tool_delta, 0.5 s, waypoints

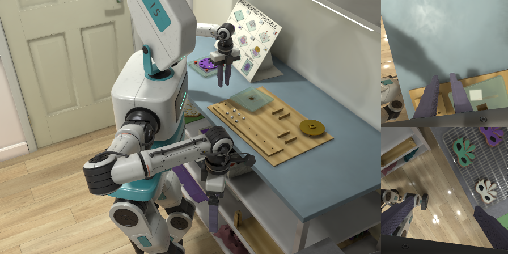R 60 998 901, 0 100 0, -18 0 -98, 128. L 134 1118 1778, -1 100 0, 89 1 46, 23. Base. Camera 1194, -1 61 79, 100 2 0

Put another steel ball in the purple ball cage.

R500500500 L352434511502499494500 B500500500
